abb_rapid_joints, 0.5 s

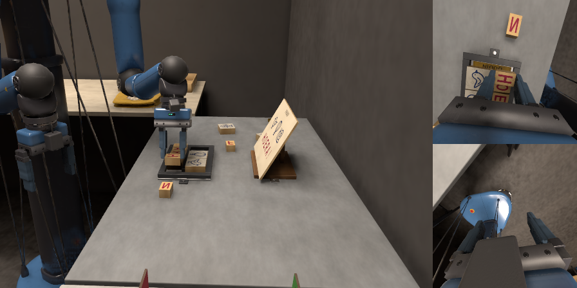R joints 8 -28 137 0 -109 -8, 255 -240 62, 0 0 -100, 0 -100 0, 94. L joints -25 -3 115 8 -100 147, 404 28 60, 12 -22 -97, -87 -49 0, 41. Torso joints 692. Base. Camera 984 -697 439, -49 80 -35, 85 52 1
T_ROB_R: MoveAbsJ [7.9,-27.7,136.7,0.0,-109.0,-8.0], vmax, fine, tool0;
T_ROB_R: g_MoveTo 94.0;
T_ROB_L: MoveAbsJ [-25.1,-2.8,114.8,8.5,-100.0,146.7], vmax, fine, tool0;
T_ROB_L: g_MoveTo 40.8;
Set_torso [691.7];
Set_base [0.0,0.0,0.0];

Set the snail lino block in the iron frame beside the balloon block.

T_ROB_L: MoveAbsJ [-25.0,-2.4,116.0,8.5,-101.7,146.9], vmax, fine, tool0;
T_ROB_L: g_MoveTo 55.8;
Set_base [0.0,0.1,0.0];
